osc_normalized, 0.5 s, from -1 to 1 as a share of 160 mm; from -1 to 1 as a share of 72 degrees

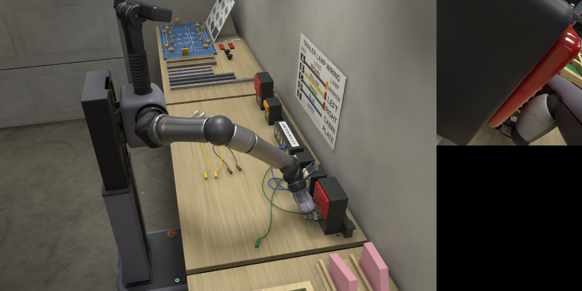R 567 -436 852, 35 -3 -93, -7 -100 0, 0, tips 14 30 90, 15 48 92, 6 38 52, -9 37 47. Base. Camera 114 -1310 1845, 12 80 -59, 98 -18 -4

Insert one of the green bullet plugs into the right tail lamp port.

[0.001, -0.002, 0.002, 0.000, 0.000, 0.000, 1.00, 0.000, 0.000, 0.000, 0.004, -0.006, -0.010, 0.000, 0.000, 0.000, 0.000, 0.000, 0.000, 0.000, 0.000, 0.000]
